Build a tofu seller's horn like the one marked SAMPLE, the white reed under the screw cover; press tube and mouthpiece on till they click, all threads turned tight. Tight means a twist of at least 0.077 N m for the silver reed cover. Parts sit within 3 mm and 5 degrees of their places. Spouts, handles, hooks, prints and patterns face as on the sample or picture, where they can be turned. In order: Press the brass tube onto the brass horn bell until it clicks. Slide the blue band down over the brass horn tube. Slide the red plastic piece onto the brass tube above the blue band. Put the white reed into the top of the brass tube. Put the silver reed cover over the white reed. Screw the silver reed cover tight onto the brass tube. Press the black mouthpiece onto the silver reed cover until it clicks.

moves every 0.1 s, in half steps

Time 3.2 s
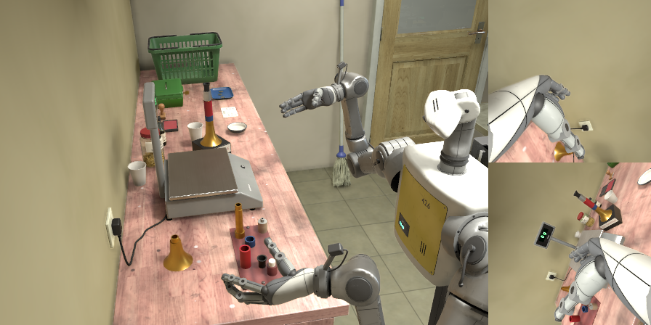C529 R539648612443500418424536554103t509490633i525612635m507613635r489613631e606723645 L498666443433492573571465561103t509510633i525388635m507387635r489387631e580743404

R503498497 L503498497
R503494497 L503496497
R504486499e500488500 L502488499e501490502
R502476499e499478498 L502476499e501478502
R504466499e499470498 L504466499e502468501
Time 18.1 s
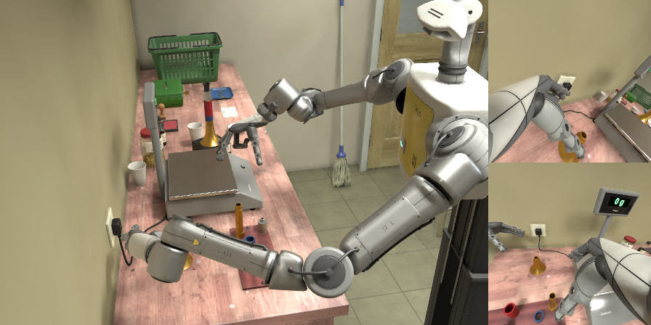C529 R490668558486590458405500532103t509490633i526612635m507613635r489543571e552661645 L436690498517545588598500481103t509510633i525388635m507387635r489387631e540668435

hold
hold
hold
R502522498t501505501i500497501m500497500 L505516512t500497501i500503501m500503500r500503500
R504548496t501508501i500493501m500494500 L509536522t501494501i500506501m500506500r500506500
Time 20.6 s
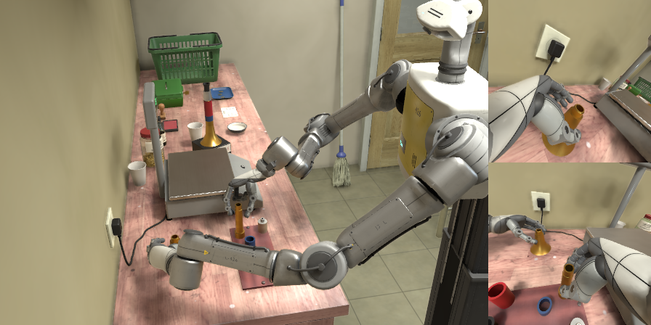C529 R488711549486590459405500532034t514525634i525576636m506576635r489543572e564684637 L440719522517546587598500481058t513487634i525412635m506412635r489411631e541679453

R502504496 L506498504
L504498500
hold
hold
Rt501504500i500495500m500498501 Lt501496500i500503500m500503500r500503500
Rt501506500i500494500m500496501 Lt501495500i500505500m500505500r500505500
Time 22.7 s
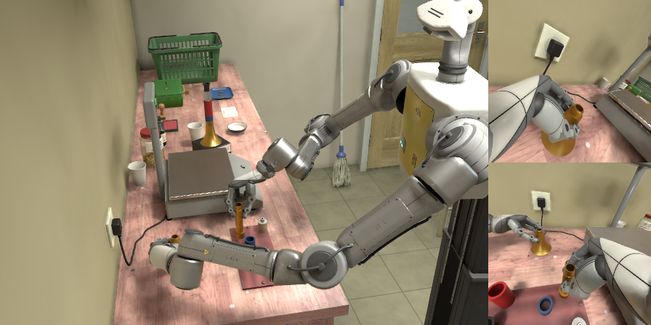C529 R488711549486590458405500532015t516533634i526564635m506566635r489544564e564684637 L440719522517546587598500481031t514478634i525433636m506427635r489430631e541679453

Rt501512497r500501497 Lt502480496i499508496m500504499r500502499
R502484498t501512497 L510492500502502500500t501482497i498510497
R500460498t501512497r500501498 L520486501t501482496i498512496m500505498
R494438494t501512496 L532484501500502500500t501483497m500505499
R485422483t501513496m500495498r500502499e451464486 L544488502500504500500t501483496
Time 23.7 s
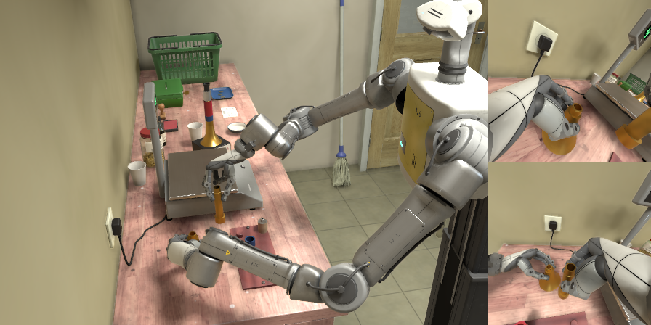C529 R472686536490592462404500526015t516534634i526564636m507566635r489547560e544670625 L454717523521545587597500476028t514475634i525433635m506429635r489430631e552688444

R434472445504496500500t501516495e447458436 L518502501500502500500t501482496
R440484447502498500500t501516495i499491497e458466442 L514502501t501483496
R452496458502498502500t501516495 L512506500t501483496
R467508471t501516495 L510506500t501483496
R483516485t501516495 Lt500483496
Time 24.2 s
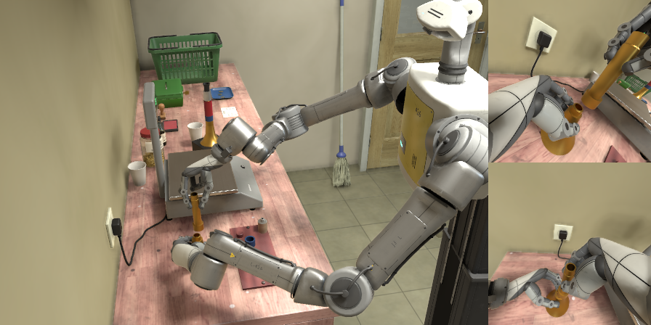C529 R459685524491593464403500524014t516534634i526564636m507566635r489547560e534663610 L457719523522545587597500476028t514475634i525433635m506429635r489430631e554689443

R494518496t501516495 Lt500482496
R500512500t501516495 Lt500482496
Rt501516495 Lt500482496
Rt501516495 Lt500482496
Rt501516495 Lt500482496
Rt501516495 Lt500482496
Rt501516495 Lt500482496
Rt501516495 Lt500482496
Rt501516495 Lt500482496i499511497
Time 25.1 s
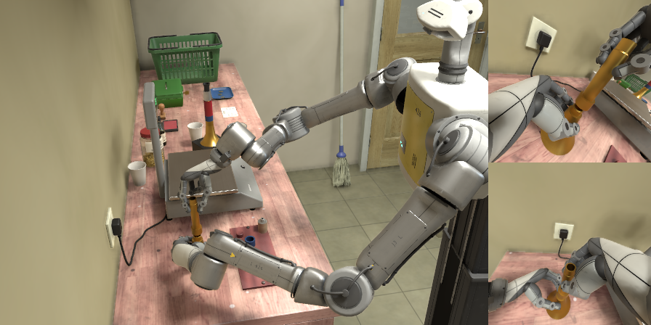C529 R458687524491593464403500524014t516534634i526564636m507566635r489547560e534664609 L457719523522545587597500475028t514475634i525433635m506429635r489430631e554689443

R504498502t501516495 Lt500482496r500501500
Rt502516495 Lt500483496m500505498
R502498502t502516495 Lt500483496
Rt502516495 Lt500483496
Rt502516495 Lt500482496
Rt502516495 Lt500482496
R504504500498500502500t502516495 Lt500483496
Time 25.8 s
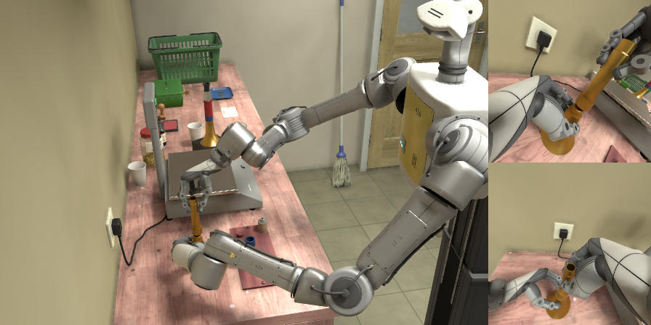C529 R458687524490593464403499524014t516534634i526564636m507566635r489547560e534664609 L457719523522545587597500475028t514475634i525433636m507429635r489430631e554689443

R504510500496500504500t502516495 Lt500483496
R502512502t502516495 Lt499483496
R502514502t502516495 Lt499482496
R502516500 Lt499482496
R502516500 Lt499482496
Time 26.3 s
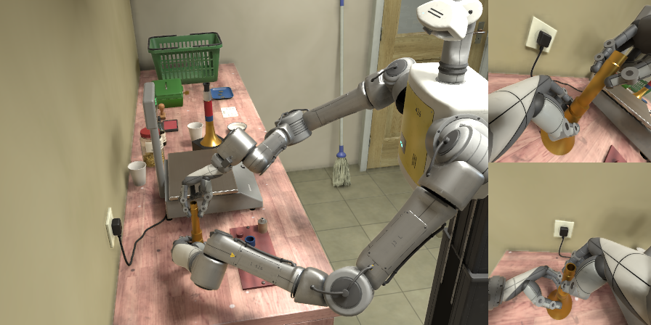C529 R458692524489592462403499525014t516534634i526564636m507566635r489547560e536667610 L457719523522545587597500475028t514475634i525433636m507429635r489430631e554689443

R502508500 Lt499483496
Lt499483496
Lt499483496
Lt499482496
Rt501512497i498493498m500494498 Lt499482496
Rt500504499i499498499m500498499 Lt499483496
Rt500499500i500501500m500501500 Lt499483496
Lt499483496
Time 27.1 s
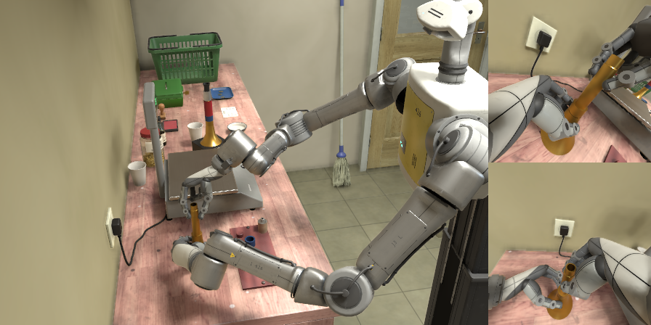C529 R458693524489592462403499524017t516533634i526565636m507567636r489547560e536668610 L457719523522545587597500475028t514475634i525433636m507429635r489430631e554689443

R504494500i500501500m500501500 Lt499482496
R504472500510500498500t500499500i500501500m500501500 Lt499482496
R504450498520500499500t500497500i500503500m500503500 Lt499482496
R504448494528500497500t499493500i500508500m500506500r500499503e461440468 Lt499483496
R504458494534502495500t499493500i500510500m500507500r500499506e462436460 Lt499483496
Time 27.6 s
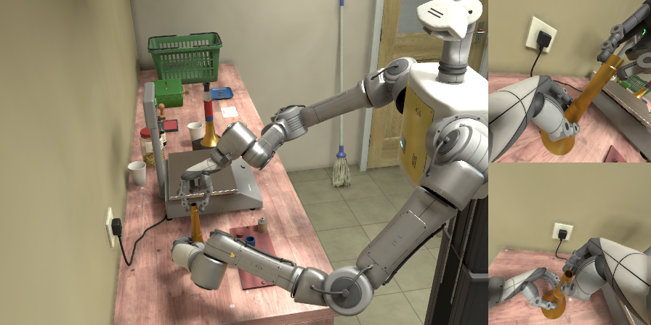C529 R458685524490596474403497524024t515529634i526569636m507571636r489546561e531660606 L457719523522545587597500475028t514475634i525433636m507429635r489430631e554689443

R504466494536502495500t499496500i499507500r500499506 Lt499483496
R504472494532502495500t500499500r500499506 Lt499482496
R504480496524500497500r500498505 Lt499482496
R504486500516500499500 Lt499482496i498512496
R502492502508500500500r500499502 Lt499483496
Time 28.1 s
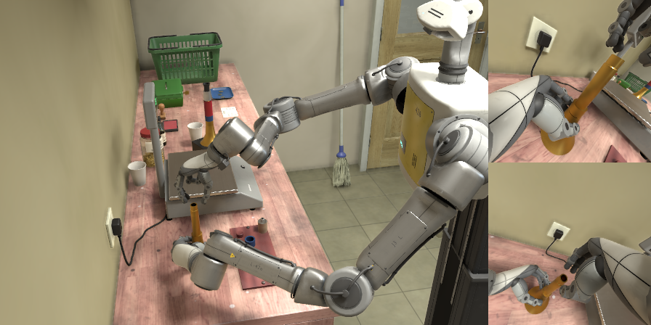C529 R459679524493600500403493524034t514525634i525576636m507576636r489544570e525650597 L457719523522545587597500475028t514475634i525433636m507429635r489430631e554689443

R502496502504500500500 Lt499483496
Lt499482496
Lt499482496r500500501
Lt499482496
Lt499482496r500501500
Rt500502500i500497500m500498500 Lt499483496r500502500
Rt501505500i500493499m500494499 Lt498482496
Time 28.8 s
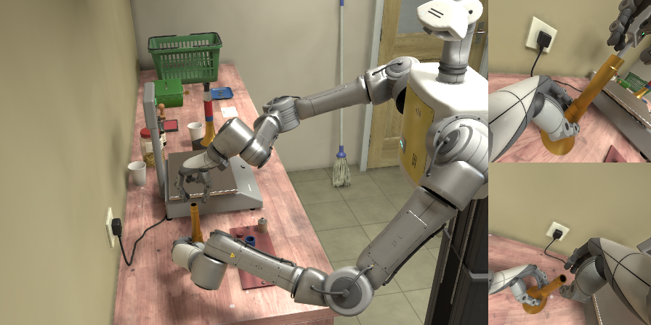C529 R459679524493600502403493524032t515526634i525574636m507575636r489544571e525649596 L457719523522545587597500475028t514475634i525433636m507429635r489430631e554689443

R502498500 Lt498482496
Rt501504500i500494500m500495500 Lt498482496
Rt501504500i500496500m500496500 Lt498482496
Ri500496500m500496500 Lt498482496
R502498500t501504500i500495500m500495500 Lt498482496
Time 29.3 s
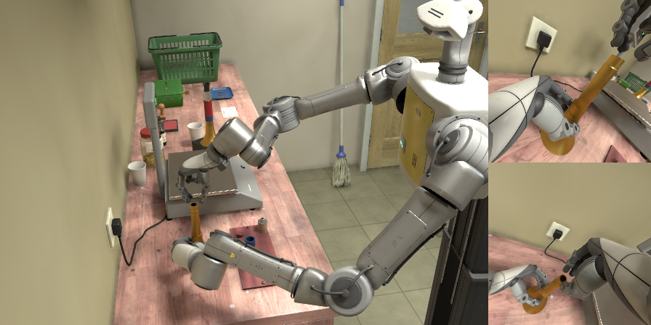C529 R459679523493600502403493524017t516532634i525566635m507567635r489544571e525649596 L457719523522545587597500475028t514475634i525433636m507429635r489430631e554689443

Rt501504500i500496500m500495500 Lt498482496
Rt501504500i500495500m500495500 Lt498482496
Rt501504500i500495500m500495500 Lt498482496
R502498500t501504500i500495500m500495500 Lt498482496
R502502500t501504500i500495500m500495500 Lt498482496
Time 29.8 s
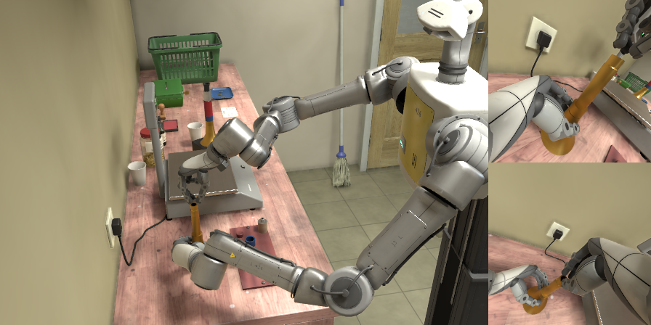C529 R459679523493600502403493524003t517539634i526558636m507559635r489544571e525649596 L457719523522545587597500475028t514475634i525433636m507429635r489430631e554689443

R502506500t501504500i500496500m500495500 Lt498482496
R502510502t501504500 Lt498482495
R504510502 Lt498482495
R504512502t501504501 Lt498482496
R504514500t500502500 Lt498482496i499511496
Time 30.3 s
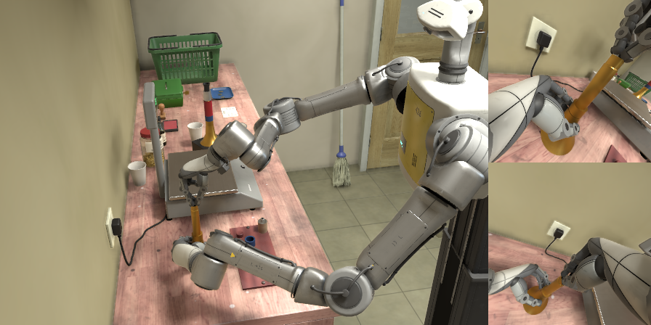C529 R459681523493600502403492524000t517543635i526555636m507554635r489544571e526650596 L457719523522545587597500475028t514475634i525433636m507429635r489430631e554689443

R502520500t500505498i499497499m500498499 Lt498482496
R502526502t501509496i499495498m499496498r500500497 Lt498482496
R502530502t502518493i498492496m499493496 Lt498482496
R502534504t502518494i498491497m499491497r500500497 Lt498482496
R502534502t502518493r500500497 Lt498482495
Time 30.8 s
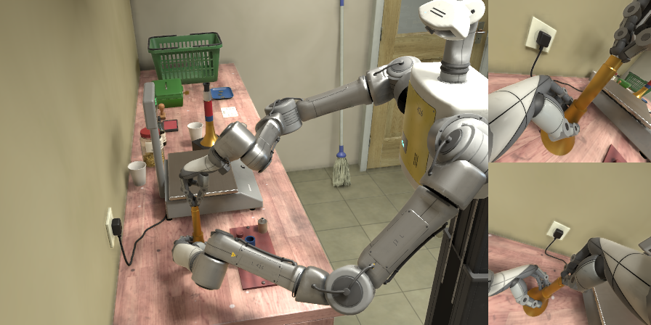C529 R459681523491600501403491524000t517544634i526553635m506550634r489544568e526651596 L458719523522545587597500476028t514476634i525433636m507429635r489430631e554689443

R502532500t502517494r500500497 Lt498482496
R500520498t502517494r500500497 Lt498482496
R500506500t502517494r500501497 Lt498482496
R502492500t502517493r500501497e496488500 Lt498482496
R504480500t502517494r500501497 Lt498482496
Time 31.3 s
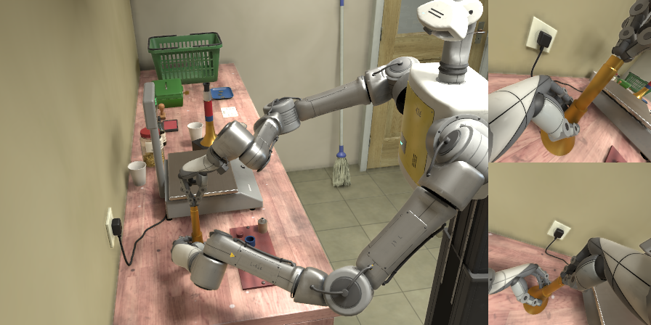C529 R458681523493600502403493524000t518545634i526552635m506550634r489545563e525650596 L457719523522545587597500476028t514476634i525434635m507429635r489431631e554689443

R504478500t500505499i499500500m500503500r500501499 Lt498481496
Rt500505499r500500502 Lt498482496r500502500
Rr500499504 Lt498482496
R504498502t501509497i499496498m500498499 Lt498482496
Rt501509497r500500501 Lt498482496
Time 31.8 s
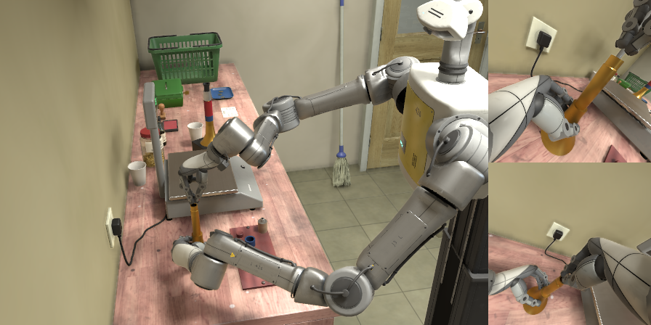C529 R459679523493600502403493524000t518545634i526554636m506553634r489544565e525649596 L457719523522545587597500475028t514476634i525433635m507429635r489431632e554689443

Rt501510496m500497498r500501499 Lt498482496
Rt501507497i498496498m500498499r500501497 Lt498482496
Rt500502499i499498499m500501500 Lt498482496
Rt500503499m500500501r500500499 Lt498482496
R508496506498500500500t500501499i500499499m500501500r500500501 Lt498482496
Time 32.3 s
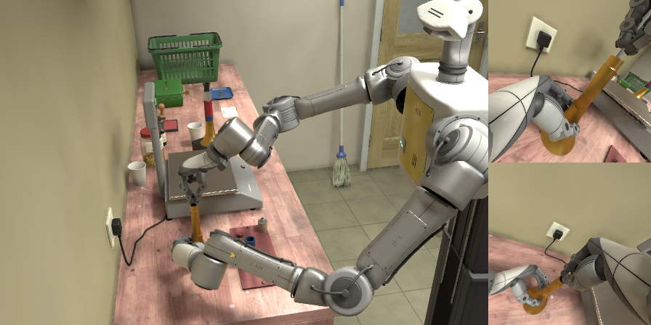C529 R459679523493600501403493524000t518545634i526555635m507553635r489545563e525649596 L457719523522545587597500475028t514476634i525433635m507429635r489431632e554689443

R529488517494496500500t499492500i501508501m501510501r500499503 Lt498482496
R553486532490494500500t497479501i502521502m500521501r500499506 Lt498482496
R572500545486492499500t496474501i500525501m500523501r500499506 Lt498482496m500504499
R580520553482488499500t497480500i499519499m500521500r500499505e538546590 Lt498482496
R574542551478484497500i498511498e554554600 Lt498482496r500503499e492494502
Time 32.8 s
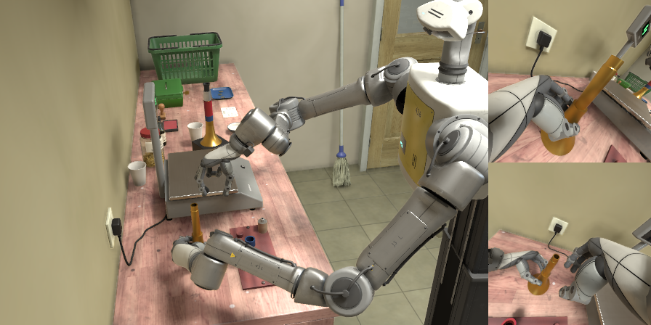C529 R475680533493599488402495517044t513520634i526581636m507580636r489543570e531656612 L457719523522545587597500475028t514476634i525433635m507429635r489430632e554689443

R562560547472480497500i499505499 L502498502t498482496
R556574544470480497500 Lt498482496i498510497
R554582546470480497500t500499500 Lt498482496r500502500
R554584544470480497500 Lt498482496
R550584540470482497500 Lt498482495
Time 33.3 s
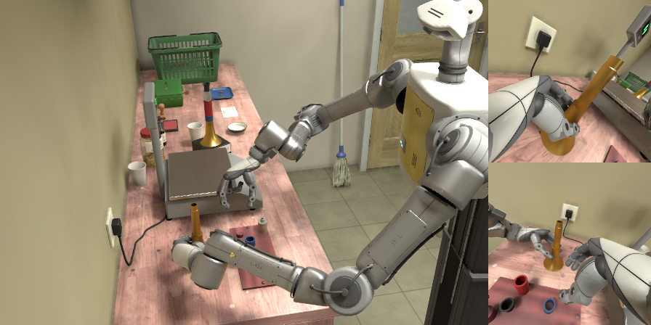C529 R490701544500592461400500499050t513517634i526584635m507584635r489543571e555674638 L457719523522545587597500475028t514476634i525433636m507429635r489430632e553689442

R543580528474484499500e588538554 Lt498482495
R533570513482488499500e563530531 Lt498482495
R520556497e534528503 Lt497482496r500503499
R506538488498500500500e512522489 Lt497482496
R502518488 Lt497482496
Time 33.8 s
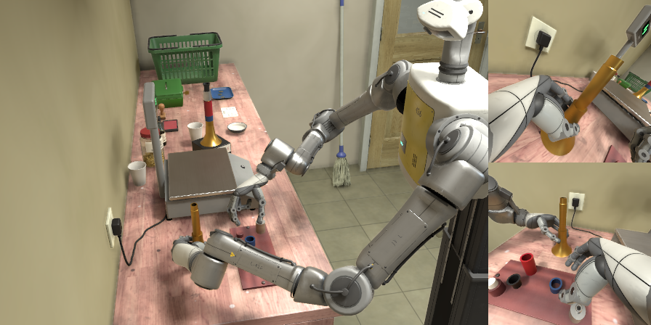C529 R496716545504587452400500492050t513517634i526584635m507584635r489543571e570682644 L457719523522545587597500475028t514476634i525433636m507429635r489431631e553689442

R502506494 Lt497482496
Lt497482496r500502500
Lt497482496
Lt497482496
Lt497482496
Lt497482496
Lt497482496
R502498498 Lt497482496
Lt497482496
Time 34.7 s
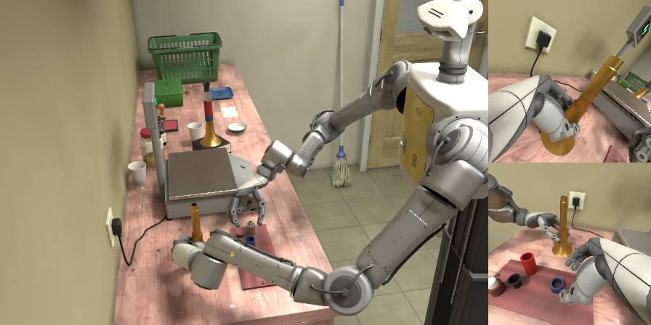C529 R496716544504588452400500492050t513517634i526584635m507584635r489543571e570683644 L457719523522545587597500475028t514476634i525433636m507429635r489430632e553689442

Lt497482496r501503499
Lt497482496
Lt497482496
Lt497482496m499504498r500502500
R500498498502494500500 Lt497482496
R498498494504484500500 Lt497482496
R498498494506476502500 Lt497482496
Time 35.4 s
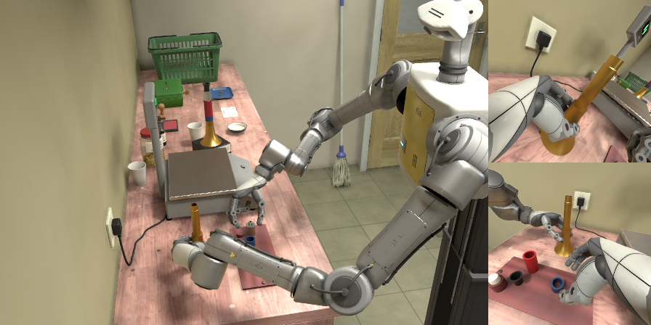C529 R495716544507589454401500484050t513517634i526584635m507584635r489543571e568681644 L457719523522545587597500475028t514476634i525433636m506429635r489430632e553689442

R496496492508472502500 Lt497482496r500503499
R496496492508470502500 Lt497482496
R494496494508472502500 Lt497482496
R498496494506478502500 Lt497482496r500502500
R500496496504484500500 Lt497482496
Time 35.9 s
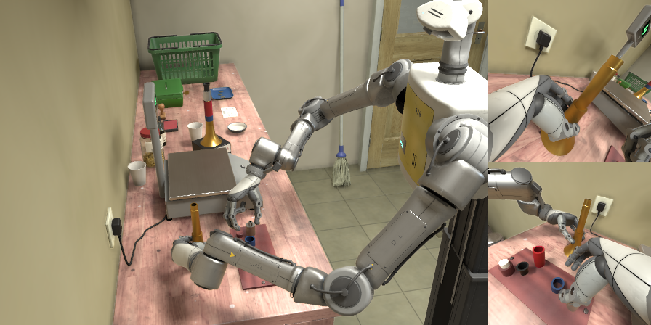C529 R494716542516592463408500461050t513517634i526584635m507584635r489543571e559671646 L457719523522545587597500475028t514476634i525433636m506429635r489431631e553689443

R500498498502490500500 Lt497482496
Lt497482496
Lt497482496r500503499
Lt497482496
Lt497482496
Lt497482496r500502500
Rt500501500i500499500m500499500 Lt497482496
R504510494502500500500i499500500 Lt497482496
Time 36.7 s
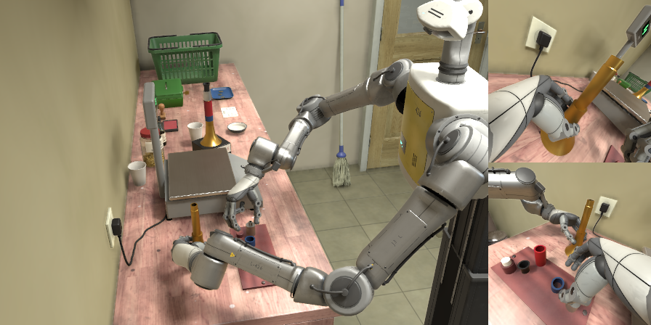C529 R494716542517592464409500458050t513518634i526584635m507584635r489543571e558669646 L457719523522545587597500475028t514476634i525433636m506429634r489430631e553689442

R508528488t500506500i500497500m500497500 Lt497482496r500503499
R511540484t500502500i500498500 Lt497482496
R511542482t500504500 Lt496482496
R509536484t500499500i500499500 Lt496482496r500502500
R506526488t500500499 Lt496482496
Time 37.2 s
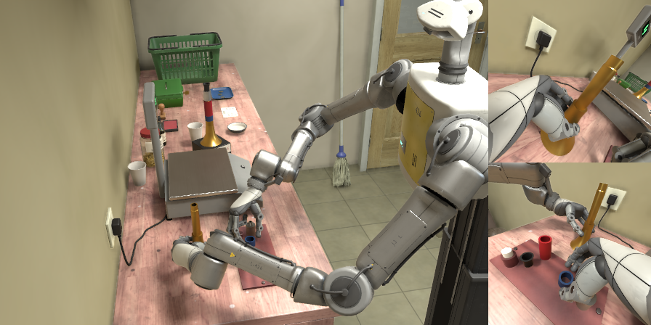C529 R496726538517592465409500458044t514521634i526582635m507581635r489543571e560676642 L457719523522545587597500475028t514476634i525433636m506429634r489430631e553689442

R506514492t500499500i500499500 Lt496482496
R504504498 Lt496482496r500503499
R502500500 Lt496482496
Lt496482496
Lt496482496
Lt496482496r500502500
Rt500501500m500499500 Lt496482496
Rt501504500i500496500m500496500 Lt496482496
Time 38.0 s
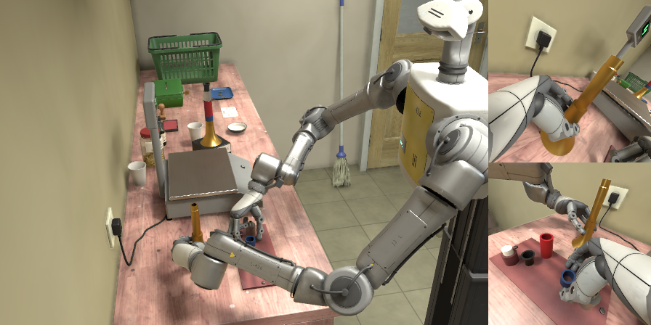C529 R496728538517592465409500458043t514521634i526581635m507580635r489543571e560677641 L457719523522545587597500475028t514476634i525433636m506429634r489430631e553689442

Rt501505500i500495500m500495500 Lt496482496r500503499
Rt501505500i500495500m500495500 Lt496482496m501503499
Rt501504500i500495500m500495500 Lt496482496
Rt501504500i500495500m500495500 Lt496482496
Rt501504500i500495500m500495500 Lt496482496
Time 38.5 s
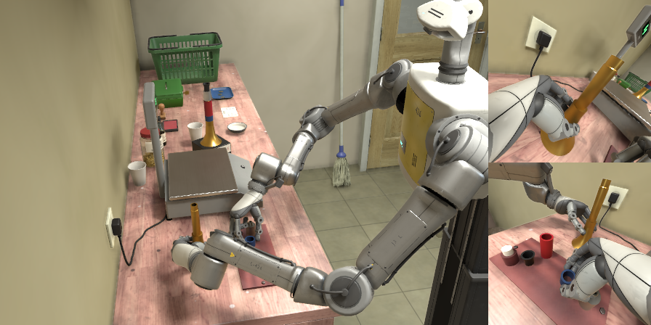C529 R496728538517592465409500458029t515527634i526572635m507573636r489543571e560677641 L457719523522545587597500475028t514476634i525433636m507429634r489431631e553689442

Rt501504500i500495500m500495500 Lt496482496
Rt500499500i500495500m500500499 Lt496482496
Rt500503499i500499500m500498499 Lt496482496
Rt501509498i499498499m499497498r500501499 Lt496482496
Rt501512498i499498499m499495499r500500497 Lt496482496
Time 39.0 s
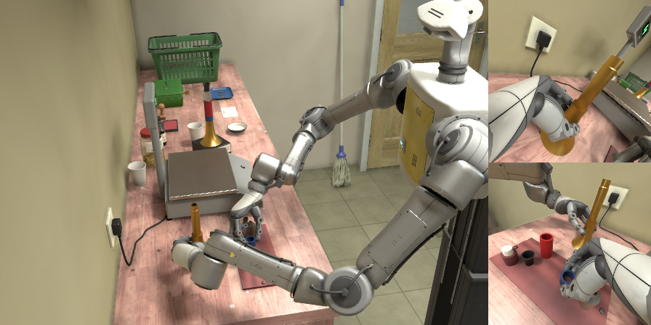C529 R496728538517592465409500458026t515528634i525570636m507571635r489544570e560677641 L457719523522545587597500475028t514476634i525433636m507429634r489431631e553689442

Rt501509498r500500497 Lt496482496
R502480498t501508498i500496499r500500497 Lt496482496
R502452498t500508498r500500497e482472507 Lt496482496
R496428498502502500500t500509498r500500497e472460507 Lt496482496
R486414493502504500500t500509498r500500497e466458503 Lt496482496
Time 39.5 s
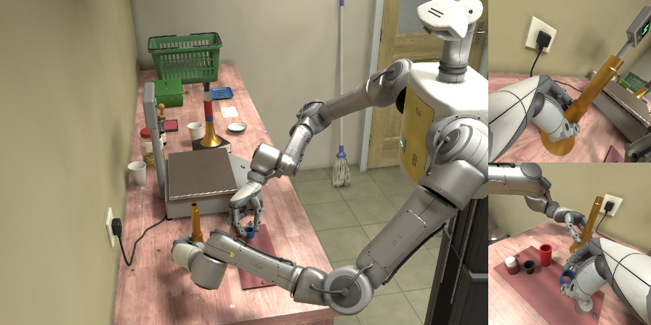C529 R495717537516592465409500459026t515529634i526571636m506571636r489543565e557673642 L457719523522545587597500475028t514476634i525433636m507429634r489431631e553689443

R478414489502514500500t500510498i499495499m500494498r500501497e464468491 Lt496482496
R471418487504526500500t500511498r500501497e463478476 Lt496482496
R465418483504532500500t500512498e459482464 Lt496482496
R459418480504534502500t500512497i499495498r500501498e454478456 Lt496482496
R455418480504534502500t500511497 Lt496482496
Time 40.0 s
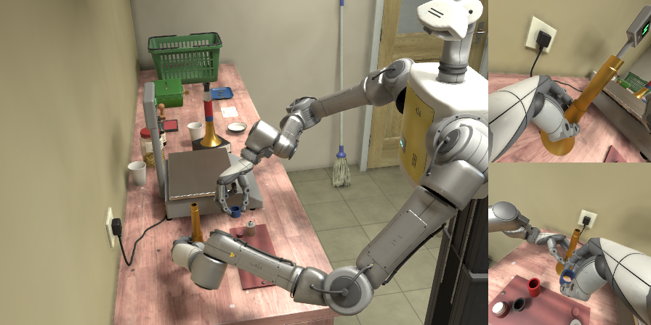C529 R485694533506593464401500484025t515529634i525570635m506571635r489545561e547666636 L457719523522545587597500475028t514476634i525433636m507429634r489431631e553689443

R455418480504534500500t500511497r500501499 Lt496482496
R455424480504532500500t500511498r500502499 Lt496482496
R455432478506532500500t500511498 Lt496482496
R447442478506532502500t500511498 Lt495482496
R437454473504528502500t500512497 Lt495482496m499503499
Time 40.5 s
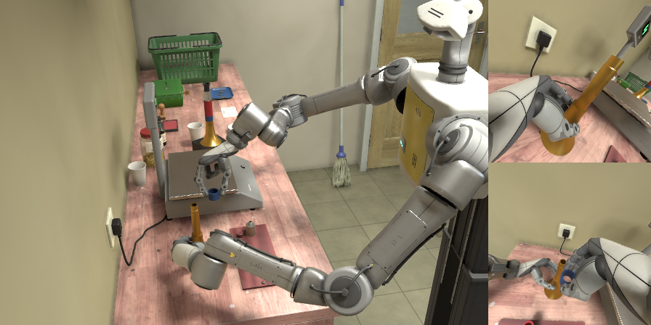C529 R470676528496595468401501515025t515529634i525570635m506571635r489547560e534657620 L457719523522545587597500475028t514476634i525433636m507429634r489431631e553689442

R437474473504524502500t500512497e465468436 Lt495482496
R443492478504522502500t500511497 Lt495482496
R461508486502514502500t500511497 Lt495482496
R480520493t500511497 Lt495482496
R494518498t499511497 Lt495482496
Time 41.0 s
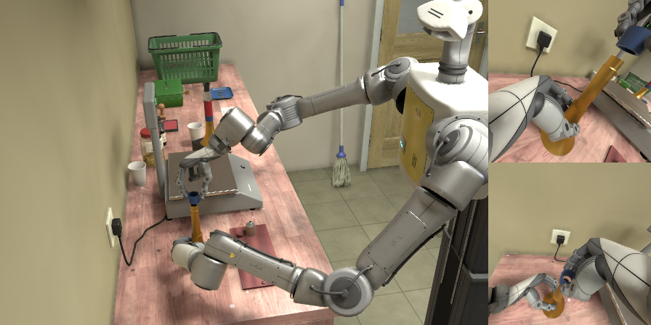C529 R459677523492595470404500527025t515529634i525570635m506571635r489547560e528653608 L457719523522545587597500476028t514476634i525433636m506429634r489431631e553689442

R500508502t499511497 Lt495482496
R502502502t499511497 Lt495482496
Rt499511497 Lt495482496
Rt499511497 Lt495482496
R502498500t499511497 Lt495482496
Rt499511498 Lt495482496
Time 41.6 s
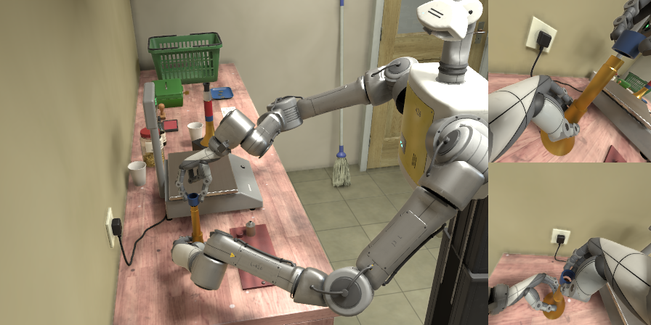C529 R458678523491595470404499527025t515529634i525570635m506571635r489547560e529654608 L457719523522545587597500475028t514476634i525433636m506429634r489431631e554689442

R502502502498500502500t499511498m500494497 Lt495482496
R502510502496500504500t499511497 Lt495482496
R504516502496500502500t499511497 Lt495482496
R504516502t499512497m500494498 Lt495482496
R502518500t499511497 Lt495482496
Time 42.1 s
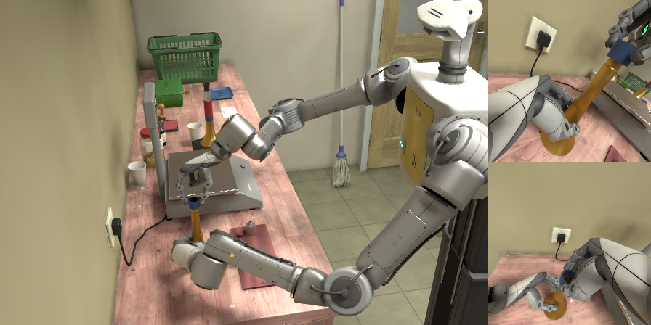C529 R458681523490594468404499527025t515528634i525570635m507571635r489547560e530657609 L457719523522545587597500475028t514476634i525433636m506429634r489431631e553689442

R502526500t499511497 Lt495482496
R502534502498500502500t498511497 Lt495482496
R502542502496500502500t498511497e512524504 Lt495482496
R504546502494500502500t498511498e514526507 Lt495482496
R504550502492500502500t498511498e518530507 Lt495482496
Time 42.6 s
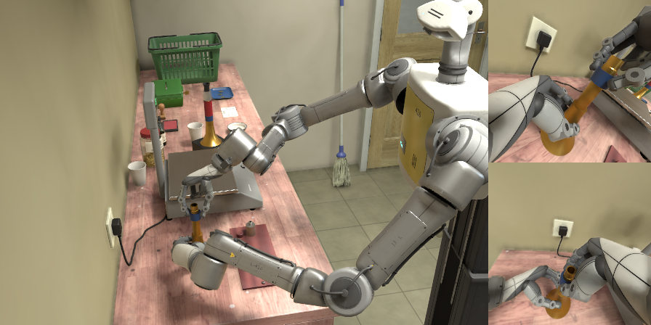C529 R458692523489593465404499527025t515528634i525570635m507571635r489547560e533662610 L457719523522545587597500476028t514476634i525434636m506429634r489431631e553689442

R502550502492500502500t498511498 Lt495482496
R504550502494500502500t498511497 Lt494482496
R504546502496500502500t498512497 Lt494482496
R502538500t498512497 Lt494482496
R502524500t498511497 Lt494482496
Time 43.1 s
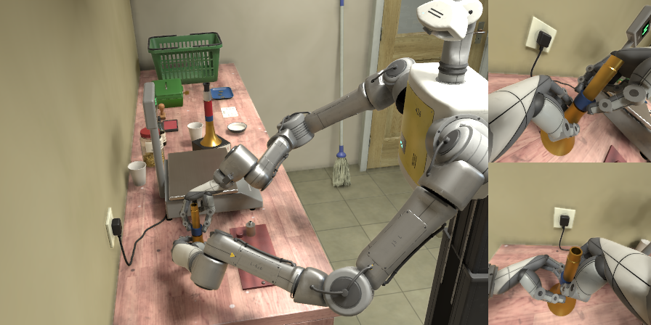C529 R458705524488591461404499527025t515528634i525570635m507571635r489547560e538670611 L457719523522545587597500475028t514476634i525433636m506429634r489431631e553689442

R502508500t498511497 Lt494482496
Rt498511497 Lt494482496
Rt498511497 Lt494482496
Rt498510498i500496499m500495498 Lt494482496
Rt499505499i500498500m500498499 Lt494482496
R502498500500502500500t500499500i499500500m500500501 Lt494482496
Ri500501500m500501500 Lt494482496
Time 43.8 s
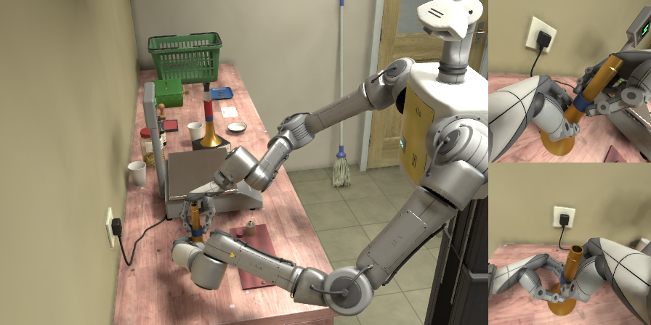C529 R458705524488591462404499528028t515527634i525571635m507572635r489547560e538671610 L457719523522545587597500475028t514476634i525433636m506429634r489431631e553689442

Rt500499500 Lt494482496
R507488514i500501500m500501500 Lt494482496
R517474535t500498500i500502500m500502500e504488538 Lt494482495
R534464553500496500500t499495500i500506500m500507500r500499502 Lt494482495
R551464562500490500500t499491500i500510499m500510500r500498505 Lt494482495
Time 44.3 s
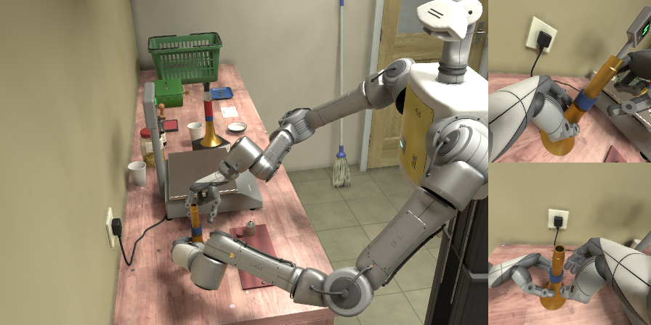C529 R463700532488591461403499526036t514524634i526576635m507577635r489546561e540669618 L457719523522545587597500475028t514476634i525433636m506429634r489431631e553689442

R558474546498484500500i500510500m500509500r500499506 Lt494482496
R559488518498478500500i500506500r500499506 Lt494482496
R550498496500474498500r500499505e514490537 Lt494482496
R539504486500470498500m500501500r500498504e505484526 Lt494482496
R531506479498466498500r500499503 Lt493482496m501502500
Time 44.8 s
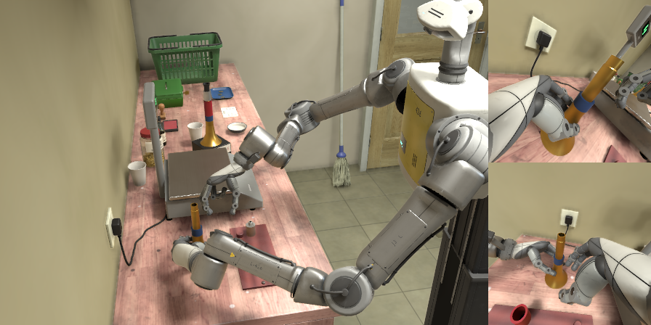C529 R477698534498591459400499503050t513518634i526584635m507584635r489544570e545668631 L457719523522545587597500475028t514476634i525434636m506429634r489431631e553689442

R529508477498466498500 Lt493482496
R531508473498466498500r500500501 Lt493482496
R531508471496466500500 Lt493482495m500503499
R529508471496466500500 Lt493482495
R527510471498466500500 Lt493482495
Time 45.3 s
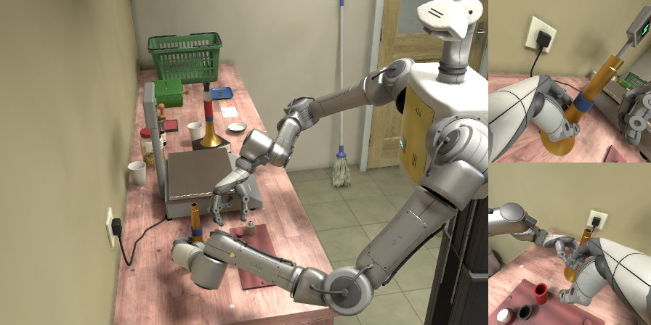C529 R485701526512590459404499471050t513517634i526584635m507584635r489544571e545665634 L457719523522545587597500475028t514476634i525433636m507429635r489431631e553689442

R525516471498472498500 Lt493482496
R527524469498480498500 Lt493482496
R523528473500488500500 Lt493482496
R515528481 Lt493482495
R508520488 Lt493482495
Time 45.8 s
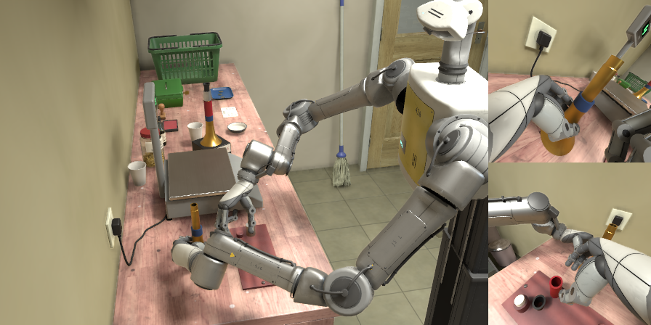C529 R490708520518590460409500458050t513517634i526584635m507584635r489544571e544667631 L457719523522545587597500475028t514476634i525433636m507429635r489431631e553689442

R506510494 Lt493482495
Lt493482496
Lt493482496
Lt493482496
Lt493482496
Lt493482496
R504510496t501503500i500496500m500497500 Lt493482495
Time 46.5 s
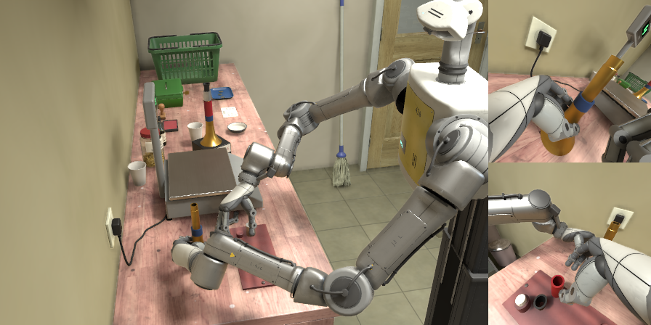C529 R490709519518590460409500458050t513517634i526584635m507584635r489544571e545668630 L457719523522545587597500475028t514476634i525433636m507429635r489431631e553689442

R506526488t500504500i500498500m500498500e502514488 Lt493482495
R511538482t500500501i500500501m500500501e505520482 Lt493482495
R513542481t500499500i500501500m500501500 Lt493482496
R511536484t500504500i500497500m500498500 Lt493482496
R508526488t500502500i500498500 Lt493482496
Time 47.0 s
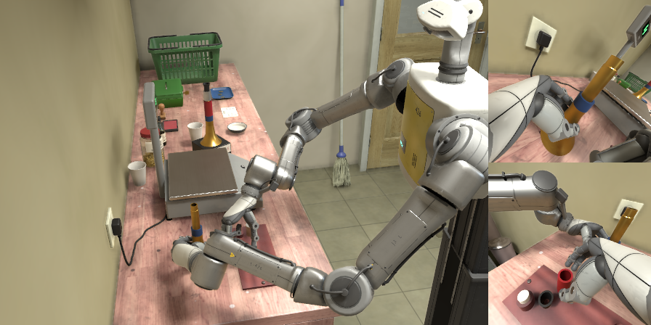C529 R492718515518590460409500458046t513520634i526582635m507583635r489544571e547674626 L457719523522545587597500475028t514476634i525433636m507429635r489431631e553689443

R504514494t500504500i500498500 Lt493482496
R502504498t500499500 Lt493482496
R502500500 Lt493482496
Lt493482495
Lt493482495
